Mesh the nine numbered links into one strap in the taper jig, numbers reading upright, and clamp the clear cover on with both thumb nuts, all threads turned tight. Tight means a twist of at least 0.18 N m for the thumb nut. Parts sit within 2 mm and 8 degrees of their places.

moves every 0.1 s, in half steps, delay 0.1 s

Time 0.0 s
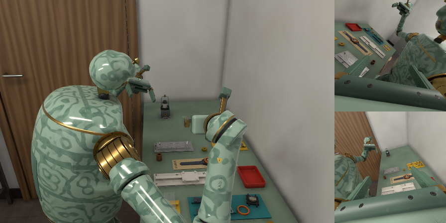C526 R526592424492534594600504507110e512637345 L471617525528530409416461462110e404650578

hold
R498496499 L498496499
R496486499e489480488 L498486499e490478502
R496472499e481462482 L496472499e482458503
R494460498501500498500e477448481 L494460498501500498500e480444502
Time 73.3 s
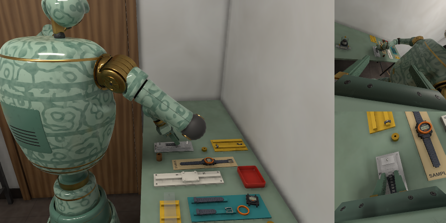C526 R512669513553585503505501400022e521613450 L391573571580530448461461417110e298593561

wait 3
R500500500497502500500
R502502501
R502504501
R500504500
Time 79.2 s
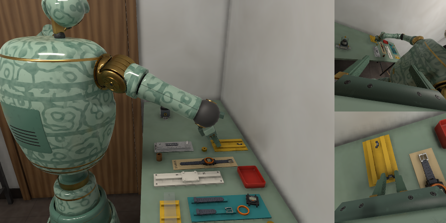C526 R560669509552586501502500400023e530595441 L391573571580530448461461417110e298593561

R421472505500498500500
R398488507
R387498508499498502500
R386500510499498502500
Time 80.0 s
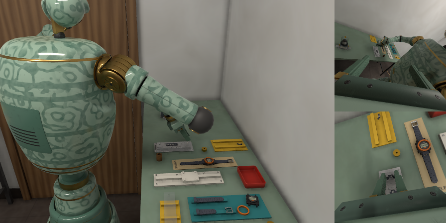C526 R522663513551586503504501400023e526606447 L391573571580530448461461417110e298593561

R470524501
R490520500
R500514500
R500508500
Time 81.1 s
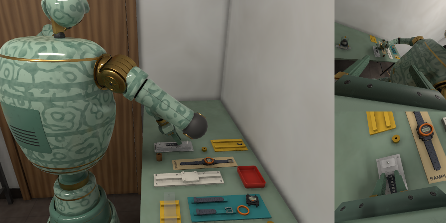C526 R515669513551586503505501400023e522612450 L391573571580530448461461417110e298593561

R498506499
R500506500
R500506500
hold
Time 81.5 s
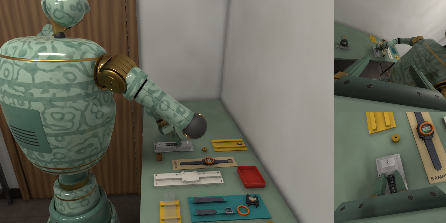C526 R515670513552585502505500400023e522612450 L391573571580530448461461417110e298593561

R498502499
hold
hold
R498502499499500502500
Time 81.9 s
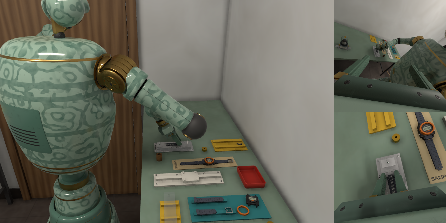C526 R515671513552585502505500400023e522613450 L391573571580530448461461417110e298593561

hold
hold
R498500499500500500504
hold
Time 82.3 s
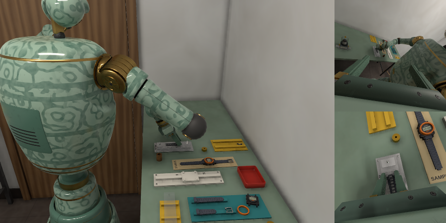C526 R515671513552585502505499400023e522613450 L391573571580530448461461417110e298593561

R500498500
R501488498
R507476501
R527466502
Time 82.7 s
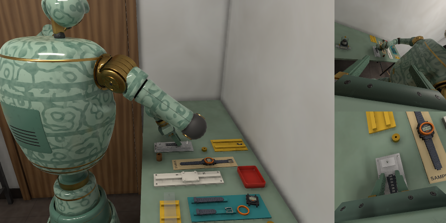C526 R515670513552585502505499400027e522612450 L391573571580530448461461417110e298593561

R551464501
R581476502501500498500
R601490503500500497500
R610498505500500497500
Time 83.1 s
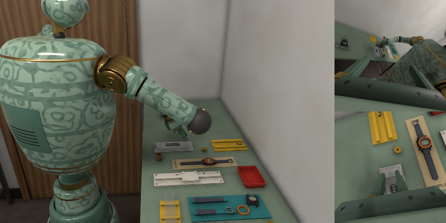C526 R525664514552585502505500400027e526605448 L391573571580530448461461417110e298593561

R611500506500500497500
R613498505501500496500
R611498503
R610498505503500497500
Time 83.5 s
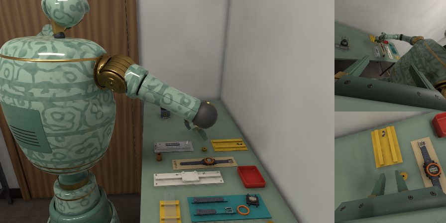C526 R548664514554584502505499400027e529598445 L391573571580530448461461417110e298593561

R613498505501500496500
R613500505
R610500505501498496500
R604500505
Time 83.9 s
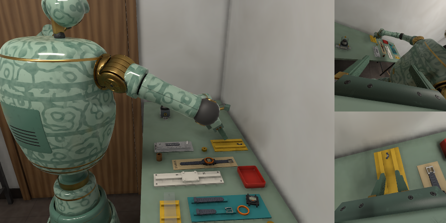C526 R572663515555583502504499400027e530596446 L391573571580530448461461417110e298593561

R594502505
R573514503501500498500
R550524502501500496500
R524526502
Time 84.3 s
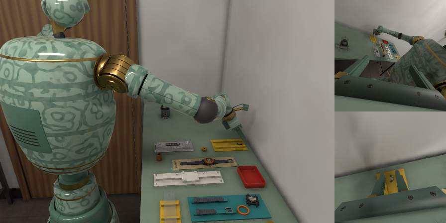C526 R592665516556583502505499400027e530598452 L391573571580530448461461417110e298593561

R506522502
R497514500
R497508500
hold
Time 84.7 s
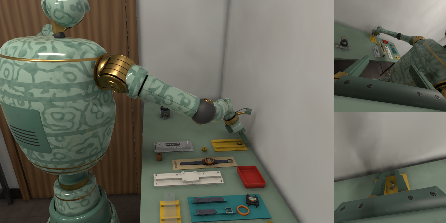C526 R595669516558582502505499400027e529600455 L391573571580530448461461417110e298593561

hold
hold
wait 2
R501500498500500500473
hold
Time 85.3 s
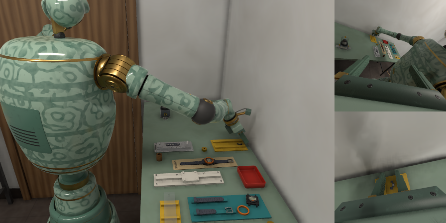C526 R595669516558582502505499400027e529600456 L391573571580530448461461417110e298593561

hold
hold
R497500500
R497506500502500501500
R498510499
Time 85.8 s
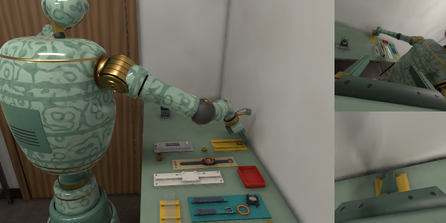C526 R595670516558582502505499400000e529601456 L391573571580530448461461417110e298593561

R500512500
R499512502
R497510500
R498508499
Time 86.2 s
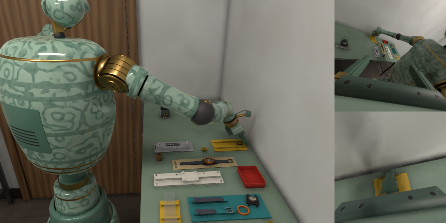C526 R595672516557582503505500400000e529602456 L391573571580530448461461417110e298593561

R498506499
hold
R500500500
hold
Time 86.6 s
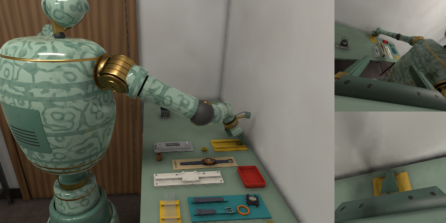C526 R595674516557582503505500400000e528602457 L391573571580530448461461417110e298593561

hold
R493500499
R486498499
R478500498
R474500497
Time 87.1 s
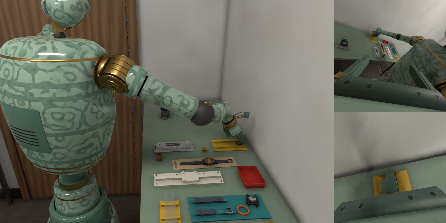C526 R593673516557582503505500400000e528602456 L391573571580530448461461417110e298593561

R471500497
R470498499
R471498497
R473500498
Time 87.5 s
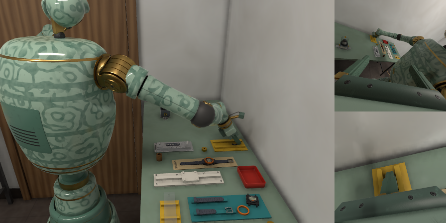C526 R587673516558582503505500400000e528602453 L391573571580530448461461417110e298593561

R478502498
R486500499
R493494499
R497490500
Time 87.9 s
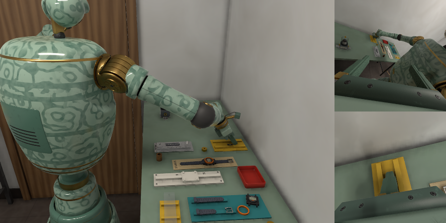C526 R583673516557582503505500400000e528602451 L391573571580530448461461417110e298593561

R500486500
R500484500500500500531
R501484498
R500486500
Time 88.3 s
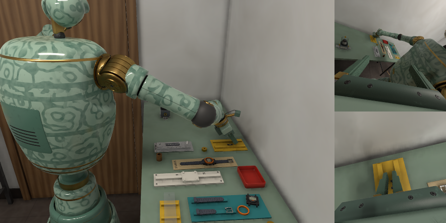C526 R583671516557582503505500400027e529600450 L391573571580530448461461417110e298593561

R500490500
hold
hold
R500498500
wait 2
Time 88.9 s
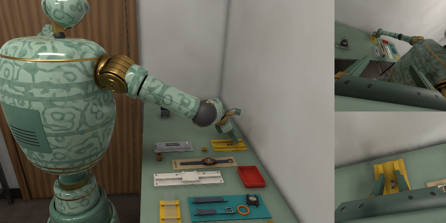C526 R583669516557582503505500400031e529600450 L391573571580530448461461417110e298593561

hold
R501488498500502500500
R498476499500504503500
R498472499499514507500
R496474499501528511500
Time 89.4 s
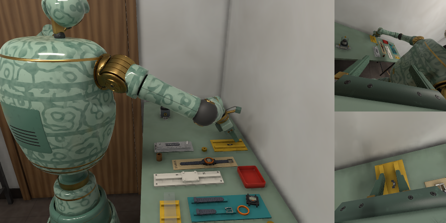C526 R583666516556583501503500400031e530599449 L391573571580530448461461417110e298593561

R494484501503544515500
R493494499502554520500
R492498501503556521500
R492498501506558521500
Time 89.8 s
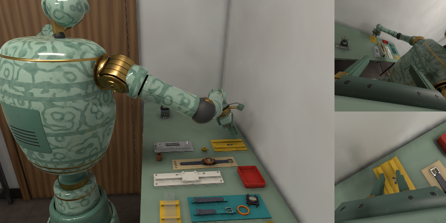C526 R581663516544589487470500405031e529600456 L391573571580530448461461417110e298593561

R493498499510558519500
R493500499512558517500
R493500499513558516500
R492498501516558516500
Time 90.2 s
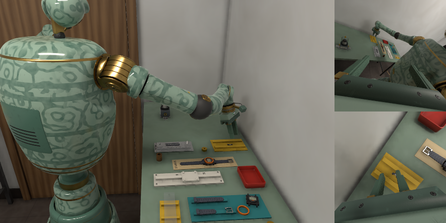C526 R580663516523595479433500426031e528601466 L391573571580530448461461417110e298593561

R491498498517558514500
R491498498518556512500
R493500499518556510500
R493500499519556508500
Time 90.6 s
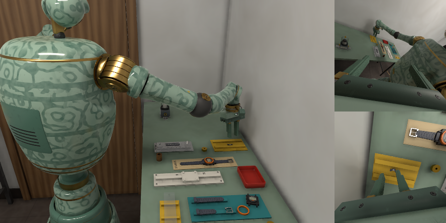C526 R578663516506599486408500460031e528600469 L391573571580530448461461417110e298593561

R492502501519552505500
R493508499517546504500
R496520499513534503500
R496532499507522501500
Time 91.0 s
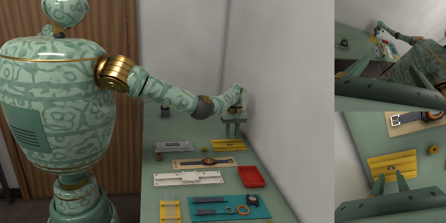C526 R577665516500600498400500495031e529601464 L391573571580530448461461417110e298593561

R497530500503510500500
R500520500
R500510500501500498500
R500506497
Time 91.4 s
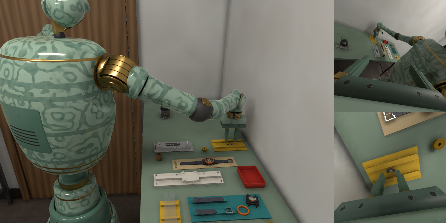C526 R576670516500600500400500502031e528603464 L391573571580530448461461417110e298593561

R500502497500500500500
hold
hold
hold
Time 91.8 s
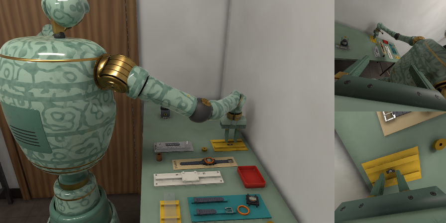C526 R576671516500600500400500502031e527603464 L391573571580530448461461417110e298593561

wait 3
R500504497
R498508496
R498510496500502500500
R498510499
R498510499
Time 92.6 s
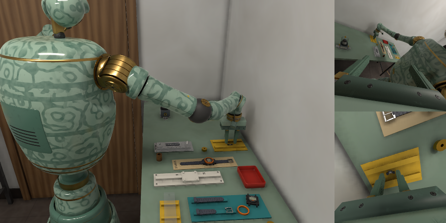C526 R576672515500600500400500503031e527604463 L391573571580530448461461417110e298593561

R498510499
R500508500
R499506502
hold
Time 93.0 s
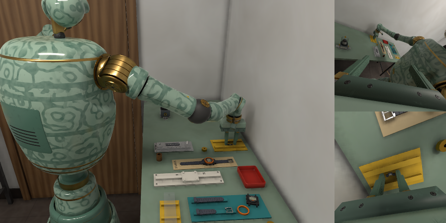C526 R576675515500600500400500503031e527604464 L391573571580530448461461417110e298593561

hold
R501500498
hold
hold
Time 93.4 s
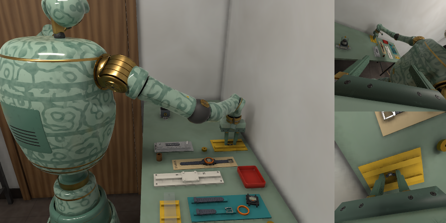C526 R576675515500600500400500503031e527605465 L391573571580530448461461417110e298593561

hold
R498498499500500500490
hold
hold
hold
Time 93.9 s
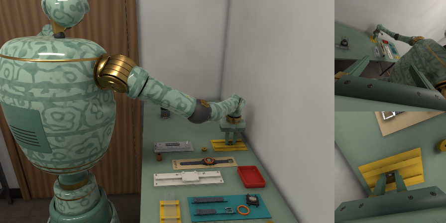C526 R576675515500600500400500503024e527605464 L391573571580530448461461417110e298593561

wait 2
R500494500
R500482500e508488491
R496466499500496500500
R486450499500488500500
R468448497500478500500
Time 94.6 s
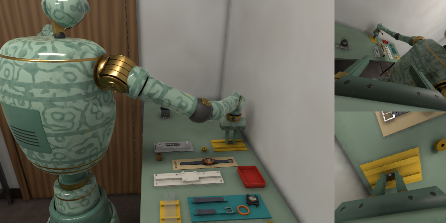C526 R576671515500600500400500502024e528603462 L391573571580530448461461417110e298593561

R451462496500464500500
R437482495500452503500
R433494497500448503500
R432498498499446502500
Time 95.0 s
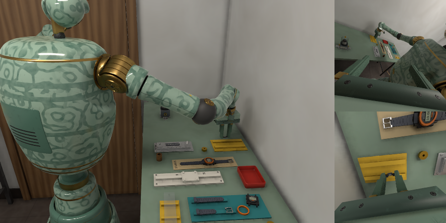C526 R567664515501600500402501478024e530600453 L391573571580530448461461417110e298593561

R430500497500446500500
R429500496502446501500
R431500495500448503500
R433500497499448502500
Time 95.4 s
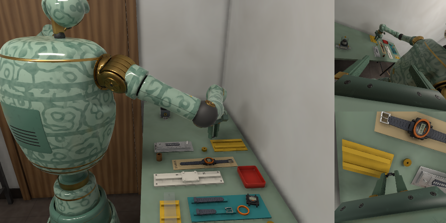C526 R552663514501600500418501443024e529598446 L391573571580530448461461417110e298593561

R433500497500448500500
R431500495500448500500
R430498497500448500500
R433498497499448502500
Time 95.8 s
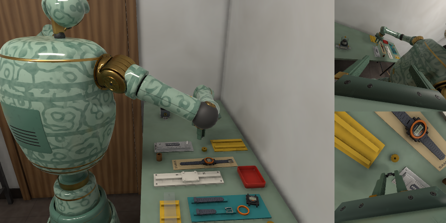C526 R538664514501600500446501416024e529598443 L391573571580530448461461417110e298593561

R433500497500448503500
R434502498502448501500
R440502497500452500500
R449508497500460500500
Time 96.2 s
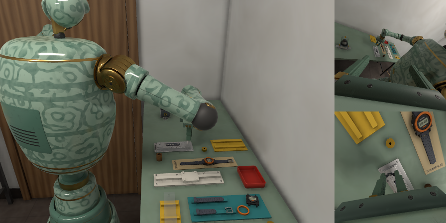C526 R524664514500600500481500402024e528599442 L391573571580530448461461417110e298593561

R462522499500472500500
R477532499500482500500
R490528500
R496518499
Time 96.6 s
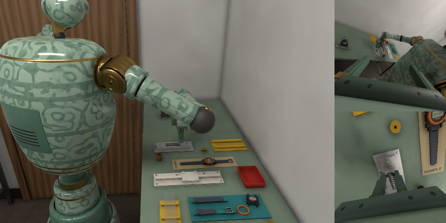C526 R516668513500600500504500400024e527603443 L391573571580530448461461417110e298593561

R500508500
R501504498
hold
hold
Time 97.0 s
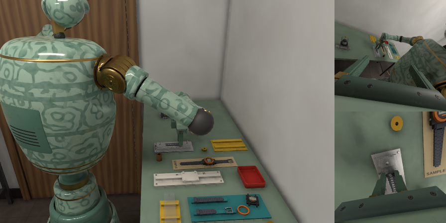C526 R515670513500600500505500400024e526604443 L391573571580530448461461417110e298593561

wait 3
R500502500
R497504500
R497504500
R498504499
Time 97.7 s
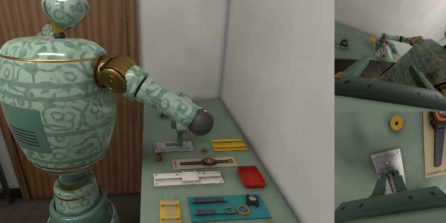C526 R515671513500600500505500400024e526604443 L391573571580530448461461417110e298593561

R500506500
hold
R500502500
hold
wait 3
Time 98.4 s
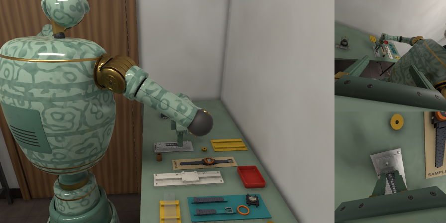C526 R515672513500600500505500400024e525605443 L391573571580530448461461417110e298593561

R500500500499500502510
R500500500499500502504
hold
hold
R500494497
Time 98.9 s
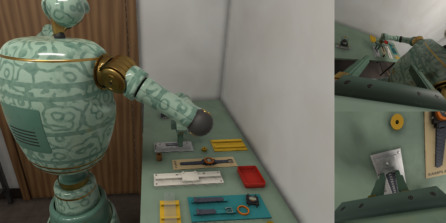C526 R515672513500600499505499400028e526605443 L391573571580530448461461417110e298593561

R500482497
R501466493501498498500e506484489
R501448483500494500500
R503444461500484500532
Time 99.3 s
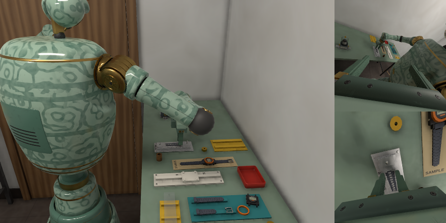C526 R515668513500600500505500400028e526603442 L391573571580530448461461417110e298593561

R505450437500474500500
R506468420500468500500
R507484413499464502500
R506494411499462502500
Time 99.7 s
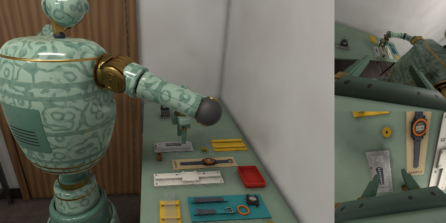C526 R516659501500600500521500402060e530587432 L391573571580530448461461417110e298593561

R506498411499462502500
R507498410502464501500
R508498411502464501500
R507498413500464500500
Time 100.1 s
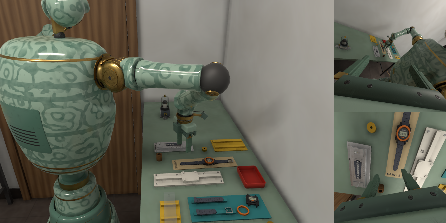C526 R517658482500600500548500412060e531557428 L391573571580530448461461417110e298593561

R506500411500462500500
R504500413500462500500e480442496
R500500412499464502500e479454493
R497500412499464502500
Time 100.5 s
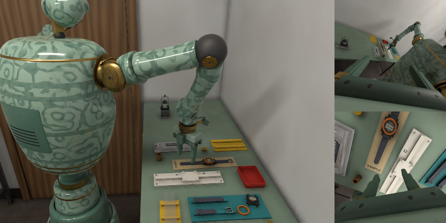C526 R519658464500600500570500429060e527540429 L391573571580530448461461417110e298593561

R493500411500462500500
R486498413500462500500
R479498415500464500500
R473500416500464500500
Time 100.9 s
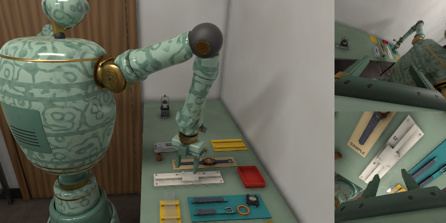C526 R517658445500600500587500450060e523533426 L391573571580530448461461417110e298593561

R466500418500464500500
R462500420500464500500
R457500420500464500500
R457502423500464500500e461500447
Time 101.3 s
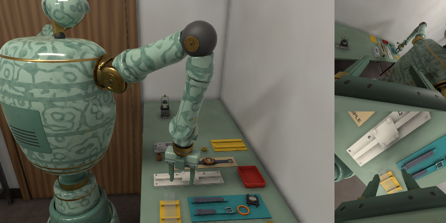C526 R510658428500600500597500475060e517531417 L391573571580530448461461417110e298593561

R460506429498468499500e461504450
R467518442497474500500e475518458
R478532461499482502500e491532470
R488534480499490502500
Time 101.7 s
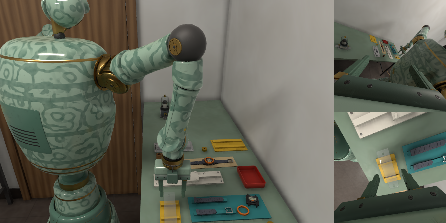C526 R502660413501600500600499498060e509533406 L391573571580530448461461417110e298593561

R495526491
R498516496
R500508500
R500504500
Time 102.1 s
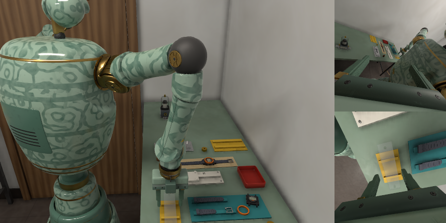C526 R500665410500600500600500503060e510539404 L391573571580530448461461417110e298593561

hold
hold
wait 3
R502512504500502500500
R503524505503504500500
